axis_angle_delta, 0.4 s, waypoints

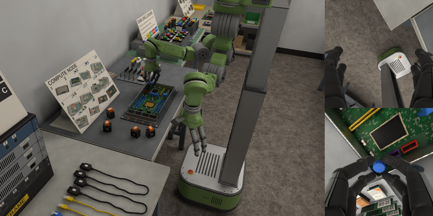R 488 29 58, 2 -8 -100, 52 85 -6, 13, tips 18 -14 146, 18 14 147, -18 14 146, -18 -14 147. L 115 607 179, 0 0 -100, 81 -58 0, 126, tips 18 74 147, 18 -74 147, -18 -74 147, -18 74 147. Base. Camera -8 1360 863, 24 -78 -58, -94 -33 4

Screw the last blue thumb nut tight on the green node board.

right position: -0.1 0.1 0.1; rotation: -0.02 0.09 1.00 53.6; gripper: 1.3; thumb: 0.0 0.0 0.0; index: 0.0 0.1 0.0; middle: 0.0 0.0 0.0; ring: 0.0 0.0 0.0
left position: 0.0 0.0 0.0
base: 0.0 0.0 0.0
